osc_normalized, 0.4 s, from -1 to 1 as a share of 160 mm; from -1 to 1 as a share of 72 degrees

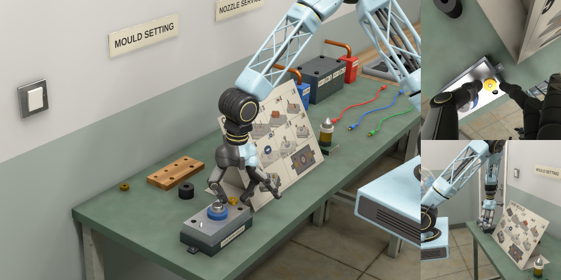R 479 369 90, 0 0 -100, -49 -87 -1, 34, tips 0 -30 175, 30 120 161, 0 28 178, -30 120 161. Base. Camera -574 1440 1023, 66 -61 -45, -67 -74 2

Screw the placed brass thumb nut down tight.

[0.002, -0.001, 0.000, -0.001, 0.000, -0.004, 0.66, 0.000, 0.024, 0.000, 0.000, 0.014, -0.012, 0.000, -0.029, 0.003, 0.000, 0.016, -0.016, 0.000, 0.000, 0.000]
